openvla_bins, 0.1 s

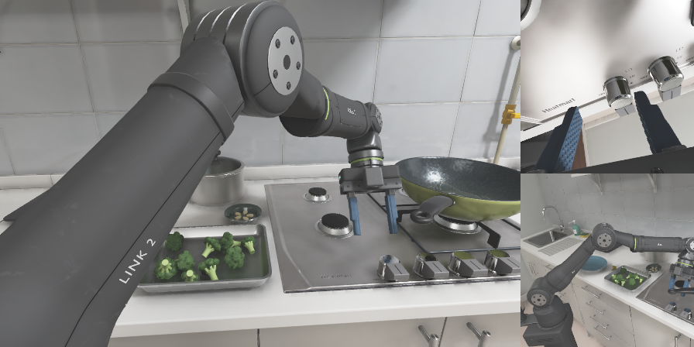R 225 108 575, 4 97 -22, 99 -7 -11, 57. Camera 372, -2 -94 -34

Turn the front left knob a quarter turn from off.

130 134 124 118 119 130 133
